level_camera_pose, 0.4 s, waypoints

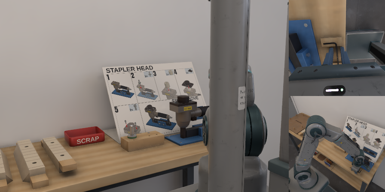R 286 337 1013, 0 100 -1, 51 0 -86, 20. Camera 355, 0 18 98, 100 3 0
R572584503500600499551500414020

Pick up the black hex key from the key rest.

R571584503500600499551500414000
